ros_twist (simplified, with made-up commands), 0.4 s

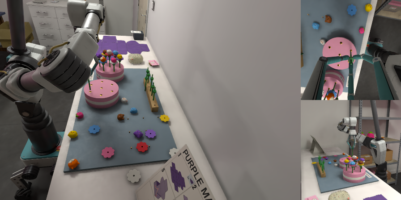R 363 -58 201, 0 1 -100, -94 34 0, 14, tips 0 -12 198, 12 7 199, -12 7 199. Base. Camera 505 -844 652, 20 76 -62, 98 -17 11

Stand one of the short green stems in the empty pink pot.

twist: {linear: {x: -0.002, y: -0.002, z: -0.023}, angular: {x: 0.00, y: 0.00, z: 0.00}}
gripper: {position: 0.000}
thumb: {thumb_x: 0.000, thumb_y: 0.000, thumb_z: 0.000}
index: {index_x: 0.000, index_y: 0.000, index_z: 0.000}
middle: {middle_x: 0.000, middle_y: 0.000, middle_z: 0.000}
cmd_vel: {linear: {x: 0.000, y: 0.000}, angular: {z: 0.000}}
